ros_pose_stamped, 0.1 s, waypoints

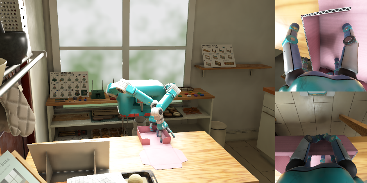R 412 42 24, 0 1 -100, 70 71 1, 12, tips 0 -5 122, 5 0 122, 0 20 119, -20 0 120. L 561 99 32, 0 35 -94, 71 -66 -25, 126, tips 0 72 124, 73 0 123, 0 -72 123, -73 0 123. Base. Camera 2333 -434 891, -95 17 -27, 17 99 2
right_pose: {position: {x: 0.4118, y: 0.0418, z: 0.0236}, orientation: {x: -0.381, y: -0.924, z: -0.004, w: 0.002}}
right_gripper: {position: 0.0121}
right_thumb: {thumb_x: 0.0000, thumb_y: -0.0052, thumb_z: 0.1222}
right_index: {index_x: 0.0053, index_y: 0.0000, index_z: 0.1217}
right_middle: {middle_x: 0.0000, middle_y: 0.0203, middle_z: 0.1193}
right_ring: {ring_x: -0.0204, ring_y: 0.0000, ring_z: 0.1196}
left_pose: {position: {x: 0.5614, y: 0.0989, z: 0.0322}, orientation: {x: -0.908, y: -0.378, z: -0.071, w: 0.165}}
left_gripper: {position: 0.1261}
left_thumb: {thumb_x: 0.0000, thumb_y: 0.0718, thumb_z: 0.1236}
left_index: {index_x: 0.0728, index_y: 0.0000, index_z: 0.1229}
left_middle: {middle_x: 0.0000, middle_y: -0.0724, middle_z: 0.1232}
left_ring: {ring_x: -0.0731, ring_y: 0.0000, ring_z: 0.1228}
base: {forward: 0.0000, left: 0.0000, turn_left: 0.000}

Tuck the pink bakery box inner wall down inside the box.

right_pose: {position: {x: 0.4119, y: 0.0423, z: 0.0239}, orientation: {x: -0.378, y: -0.926, z: -0.006, w: 0.000}}
right_gripper: {position: 0.0000}
right_thumb: {thumb_x: 0.0000, thumb_y: -0.0007, thumb_z: 0.1192}
right_index: {index_x: -0.0022, index_y: 0.0000, index_z: 0.1172}
right_middle: {middle_x: 0.0005, middle_y: 0.0168, middle_z: 0.1178}
right_ring: {ring_x: -0.0169, ring_y: 0.0000, ring_z: 0.1182}
left_pose: {position: {x: 0.5600, y: 0.0986, z: 0.0187}, orientation: {x: -0.903, y: -0.382, z: -0.074, w: 0.182}}
left_thumb: {thumb_x: 0.0000, thumb_y: 0.0726, thumb_z: 0.1231}
left_index: {index_x: 0.0727, index_y: 0.0000, index_z: 0.1230}
left_middle: {middle_x: 0.0000, middle_y: -0.0713, middle_z: 0.1233}
left_ring: {ring_x: -0.0725, ring_y: 0.0000, ring_z: 0.1237}
base: {forward: -0.0005, left: 0.0000, turn_left: 0.000}
